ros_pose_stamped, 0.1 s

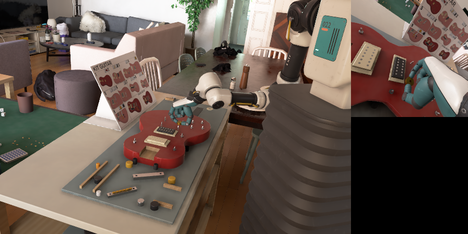R 336 -380 89, 0 0 -100, 63 -78 0, 8, tips 18 31 106, 18 63 108, 6 45 63, -10 42 57, -22 42 51. Base. Camera 705 675 604, -29 -87 -40, -96 28 9
pose: {position: {x: 0.3364, y: -0.3803, z: 0.0887}, orientation: {x: 0.943, y: 0.333, z: 0.000, w: 0.001}}
gripper: {position: 0.0082}
thumb: {thumb_x: 0.0179, thumb_y: 0.0305, thumb_z: 0.1063}
index: {index_x: 0.0181, index_y: 0.0627, index_z: 0.1079}
middle: {middle_x: 0.0062, middle_y: 0.0448, middle_z: 0.0631}
ring: {ring_x: -0.0105, ring_y: 0.0422, ring_z: 0.0565}
little: {little_x: -0.0218, little_y: 0.0418, little_z: 0.0515}
base: {forward: 0.0000, left: 0.0000, turn_left: 0.000}

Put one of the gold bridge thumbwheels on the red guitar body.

pose: {position: {x: 0.3366, y: -0.3797, z: 0.0889}, orientation: {x: 0.943, y: 0.333, z: 0.001, w: 0.001}}
gripper: {position: 0.0000}
thumb: {thumb_x: 0.0182, thumb_y: 0.0333, thumb_z: 0.1050}
index: {index_x: 0.0188, index_y: 0.0580, index_z: 0.1060}
middle: {middle_x: 0.0062, middle_y: 0.0448, middle_z: 0.0630}
ring: {ring_x: -0.0107, ring_y: 0.0425, ring_z: 0.0562}
little: {little_x: -0.0211, little_y: 0.0409, little_z: 0.0521}
base: {forward: 0.0193, left: -0.0020, turn_left: -0.066}
